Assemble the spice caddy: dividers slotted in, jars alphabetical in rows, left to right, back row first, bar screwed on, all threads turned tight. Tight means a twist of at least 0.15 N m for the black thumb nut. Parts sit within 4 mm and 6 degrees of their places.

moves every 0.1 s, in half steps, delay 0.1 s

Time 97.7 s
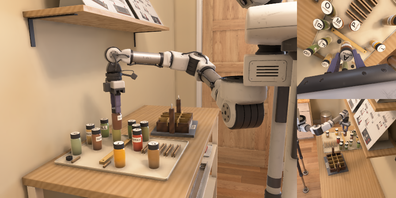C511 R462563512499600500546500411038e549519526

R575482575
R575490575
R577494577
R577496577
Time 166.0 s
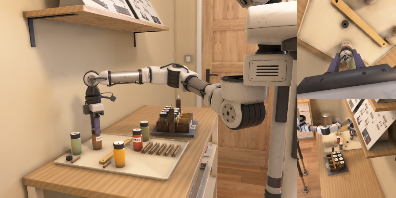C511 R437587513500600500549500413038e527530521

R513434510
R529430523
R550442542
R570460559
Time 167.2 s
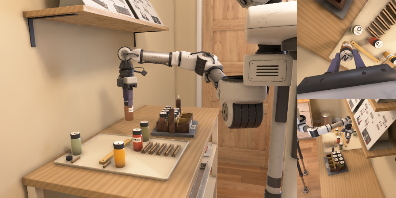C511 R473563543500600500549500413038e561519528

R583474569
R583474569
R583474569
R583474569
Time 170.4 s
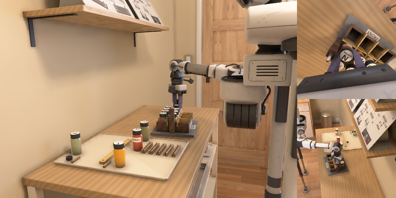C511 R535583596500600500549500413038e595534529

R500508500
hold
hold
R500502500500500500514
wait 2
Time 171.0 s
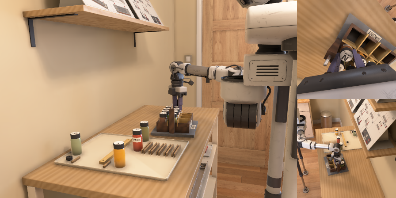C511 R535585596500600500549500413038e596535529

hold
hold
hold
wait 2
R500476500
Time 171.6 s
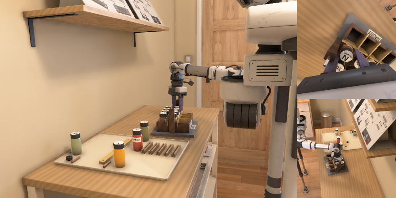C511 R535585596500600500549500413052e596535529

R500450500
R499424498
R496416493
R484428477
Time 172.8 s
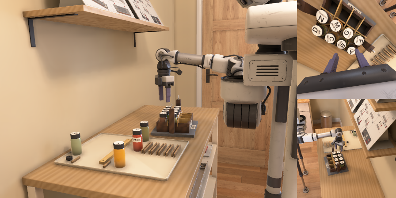C511 R514567567500600501548501412052e594524526

R433510413
R436508413
R436508413
R438514419500502500500
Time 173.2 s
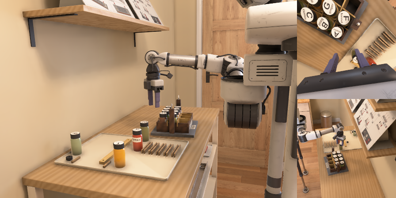C511 R500569549500600500548500412052e588523527

R443520428
R461526450
R479530471
R493522488
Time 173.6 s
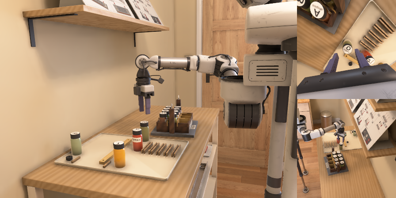C511 R490574535500600501547501412052e580522529

hold
hold
hold
hold
R498514501
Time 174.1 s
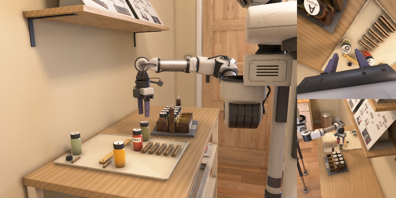C511 R489575534500600500547500412052e580523529

R498530501
R500544500
R501548502
R500540500
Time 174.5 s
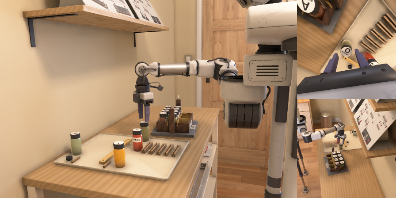C511 R489582534500600500547500412052e580526530

R500528500
R500514500
hold
R500500500
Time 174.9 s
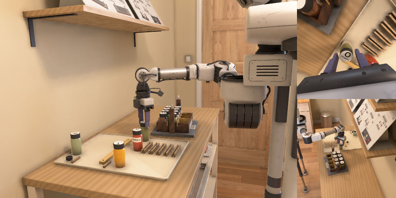C511 R489587535500600500547500412052e580529531

hold
R500500500499500498460
R500500500499500498460
R500500500500500500460
R500500500
R500500500500500500462
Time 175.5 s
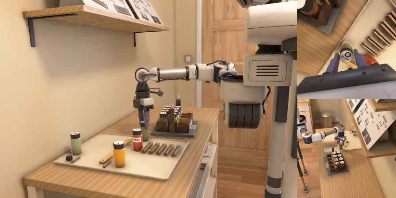C511 R489587535500600500547500412038e579529531

hold
hold
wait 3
R500478500
R502454499
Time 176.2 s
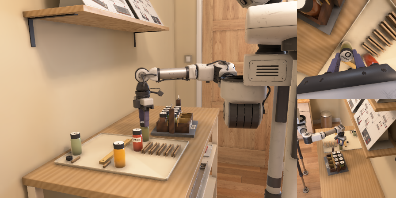C511 R489587534500600500547500412038e579529531

R512432495
R525420492
R549422488
R571434485
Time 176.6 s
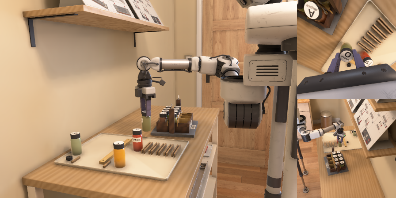C511 R493573533500600500547500412038e582523529

R585442489
R588444497
R589446510e574480464
R588446521
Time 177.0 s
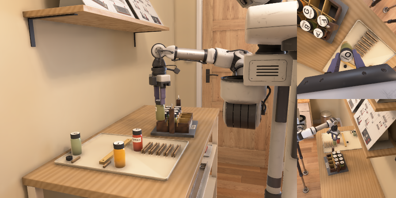C511 R510560532500600500547500412038e597518523

R582448536
R577452548
R570470562
R562490571
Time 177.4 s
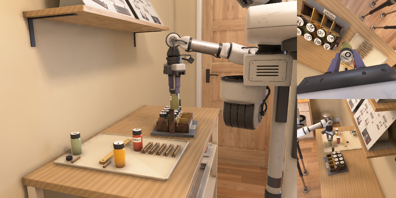C511 R527550540500600500547500412038e610516516

R549522571
R537546563
R523550543
R512538527
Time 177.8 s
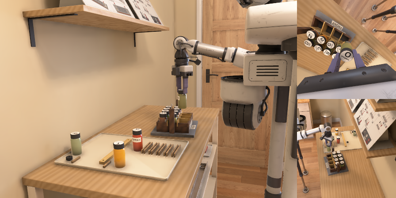C511 R537555554500600499547499412038e614521516

R503520510
hold
hold
hold
hold
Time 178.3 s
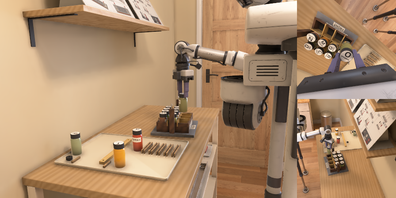C511 R538559556500600500547500412038e615524516

R498518501
R498536501
R498546501
R498546501
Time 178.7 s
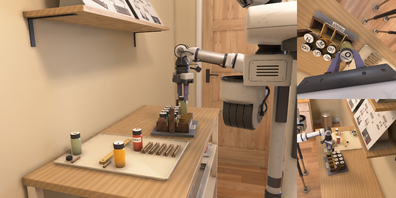C511 R537564556500600500547500412038e616526517

R500550500
R500552500
R500556500
R500558500
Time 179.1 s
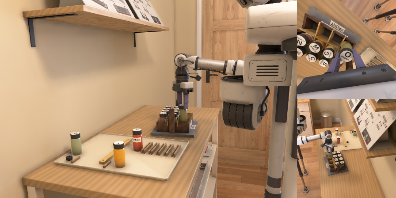C511 R537575557500600500547500412038e617531518

R502548499
R500532500
R500518500
R500510500
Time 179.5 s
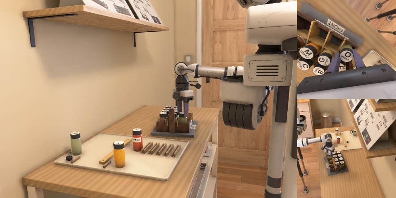C511 R537584557500600500547500412038e618536518

hold
hold
R500500500
hold
hold
hold
R500500500500500500514
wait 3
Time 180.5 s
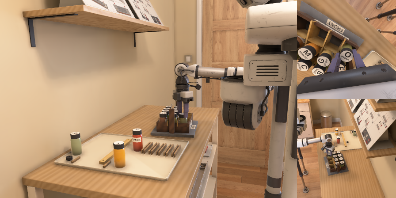C511 R537585557500600500547500412041e618536518

hold
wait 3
R499476498
R496450495
R486424486
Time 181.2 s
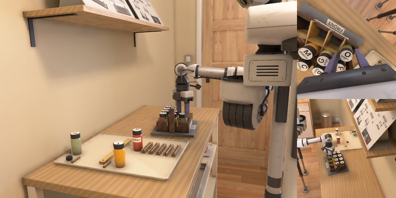C511 R537583556500600500547500412052e618536518

R471412475
R453416459
R440432446500498500500
R429462437
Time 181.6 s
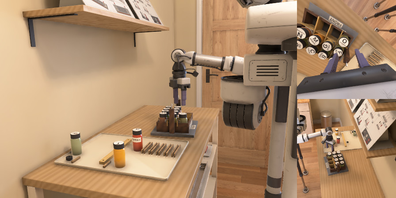C511 R531566551500600500547500412052e614526518

R421492430
R417512426
R417520426500498500500
R417522426
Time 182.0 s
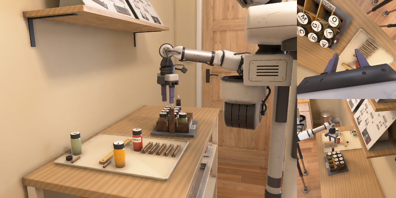C511 R515562537500600500548500412052e603521522

R417522426
R416520424498498501500
R417520426
R420524429
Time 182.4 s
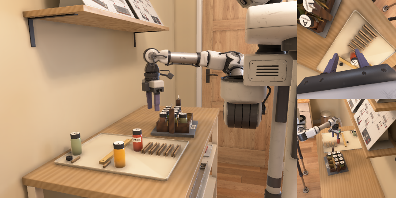C511 R498567521500600500549500413052e587519526

R426530436
R449534454
R472534476
R491522492
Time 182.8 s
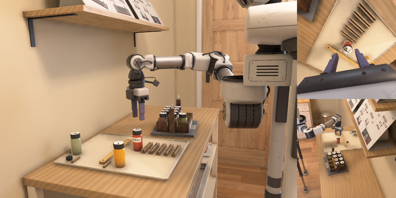C511 R483573507500600500549500413052e571519528

R497508497
hold
hold
hold
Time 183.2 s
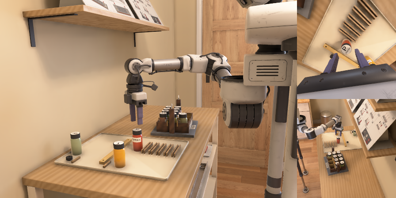C511 R482576506500600500549500413052e570520529

R500514500
R500528500
R500542500
R499546498
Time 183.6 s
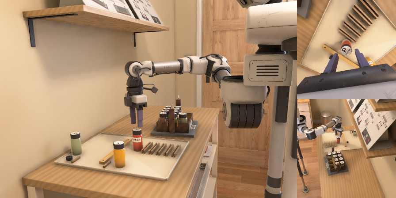C511 R482580506500600500549500413052e570521529

R499540498
R500528500
R500514500
hold
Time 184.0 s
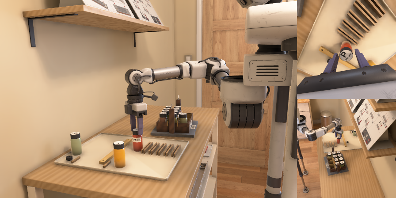C511 R482587506500600500549500413052e569525530

hold
R500500500500498500460
R500500500500498500460
R500500500500500500460
hold
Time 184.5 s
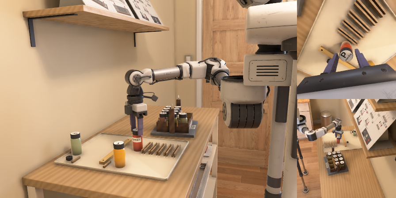C511 R482587506500600500550500413051e569525530

R500500500500500500460
R500500500500500500490
R500500500500500500490
R500500500500500500490
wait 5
R500478500
R504454502
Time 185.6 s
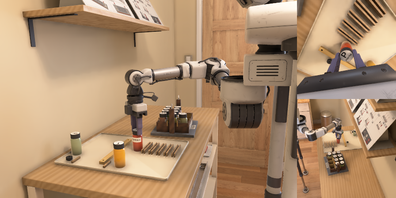C511 R482587506500600500550500413038e569525530

R515434506
R532428510
R555434519
R578448529
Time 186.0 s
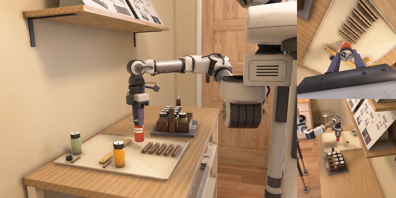C511 R485575507500600500550500413038e573520528

R589456538
R588460544
R585460549
R580462553
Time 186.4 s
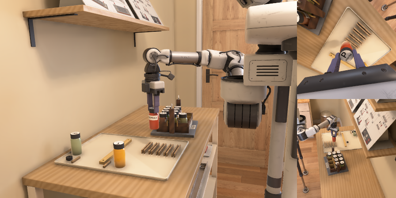C511 R502565515499600500550500413038e592518525

R577460558
R574460564
R569460570
R563462575
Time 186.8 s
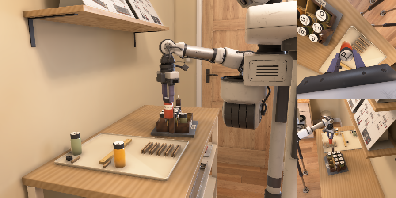C511 R519557527499600500550500413038e606520520

R558468582
R553478586e520484481
R549500590e519478479
R543518592e509494492
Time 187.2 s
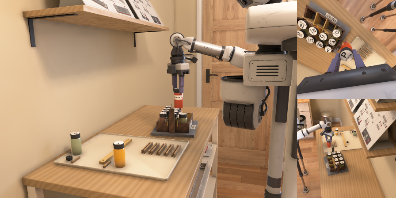C511 R531550544500600499550499413038e613520516

R536530590
R528536584
R518532566
R510522544
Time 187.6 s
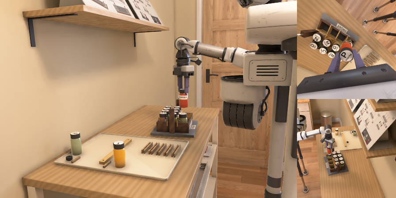C511 R539555562500600499550499413038e613521517

R504512523
R501504507
hold
hold
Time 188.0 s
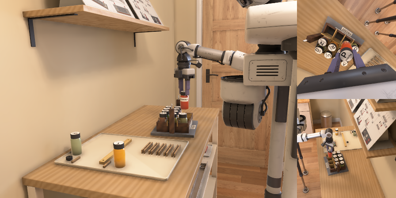C511 R541559569500600500550500413038e612523518

hold
R498520501
R497540503
R498550501
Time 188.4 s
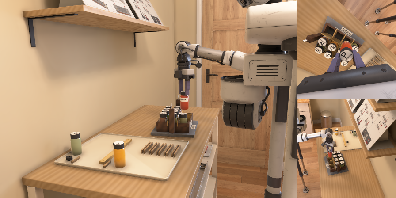C511 R541560568500600500550500413038e613524518

R500546500
R500548500
R500552500
R500558500
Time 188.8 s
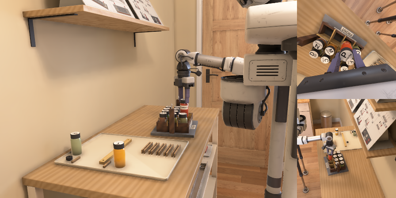C511 R541570569500600500550500413038e614529519

R500558500
R500548500
R500534500
R500518500
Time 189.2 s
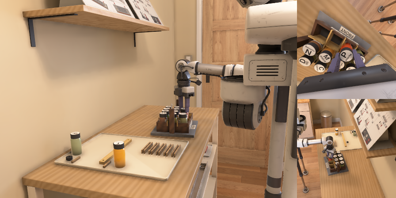C511 R540582569500600500550500413038e616535520

R500508500
hold
R500502500
hold
hold
R500502500500500500514
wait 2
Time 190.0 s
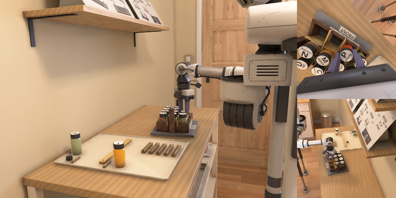C511 R540585569500600500550500413038e616536520

hold
hold
hold
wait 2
R500476500
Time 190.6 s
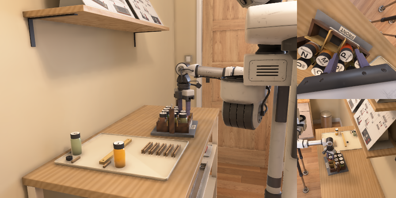C511 R540585569500600500550500413052e616536520

R496448498500498500500
R479426487500490500500
R457422476500478500500
R434430464500466500500
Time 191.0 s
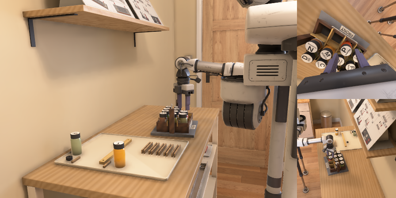C511 R539576568500600500552500415052e614532520

R419442456500458500500
R408460449500454500500
R402474448498452501500
R401492447498450501500
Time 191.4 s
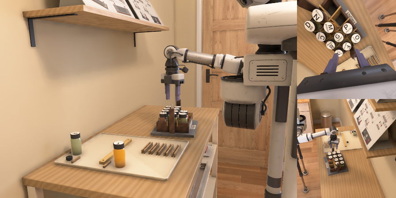C511 R523563559500600500574500433052e603525523

R400502445500448500500
R399508444500448500500
R398508447500450500500
R398510447500450500500
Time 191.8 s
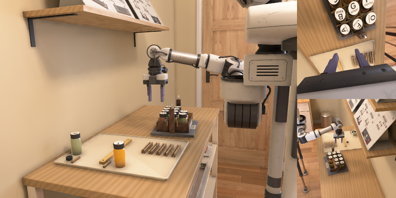C511 R501563547500600500594500465052e587525528

R398510447500450500500
R400510445498450501500
R400510445498448501500
R400510445501448502500
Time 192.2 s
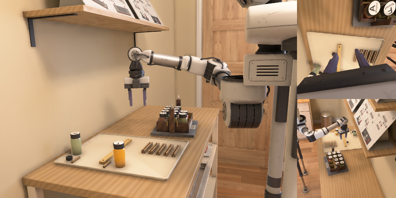C511 R480565536501600500600499501052e568526531

R398510447501450502500
R398510447498450501500
R400510445498448501500
R399508444501448502500
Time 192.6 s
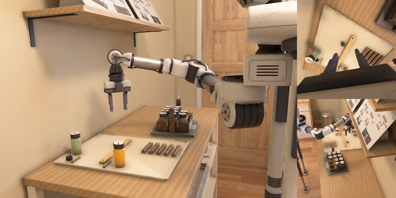C511 R459567524501600499592500538052e546528528

R399508444501450502500
R398510447501450502500
R398510447500450500500
R402514448498452501500
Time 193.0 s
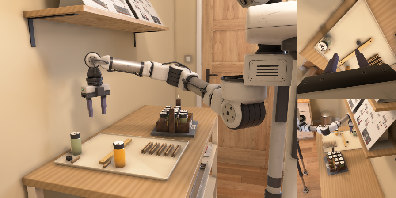C511 R437569512501600500572500570052e525530520

R411518452500456503500
R436528467501468502500
R465532483501482502500
R486522496
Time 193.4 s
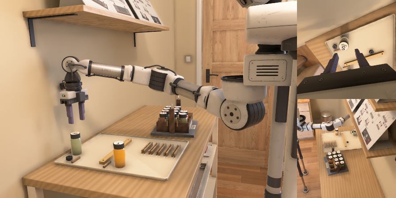C511 R419573502501600500547500588052e507532507

hold
R500500500
hold
hold
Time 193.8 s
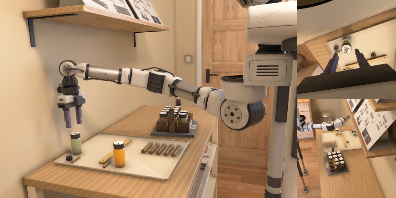C511 R418575501500600500544500590052e506533506

hold
R500514500
R502530499
R502542499
R500546500
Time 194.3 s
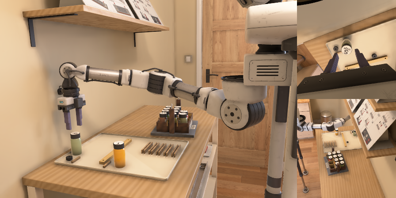C511 R418578501500600500545500590052e507535507

R500540500
R500528500
R500514500
hold
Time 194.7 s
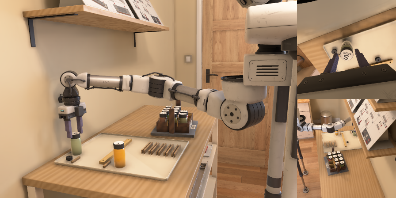C511 R418586501500600500545500590052e507539508

hold
hold
R500500500500498500460
R500500500500498500460
R500500500500500500460
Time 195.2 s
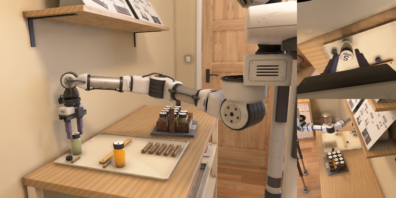C511 R418587501500600500544500590052e507539509

hold
hold
R500500500500500500460
R500500500500500500490
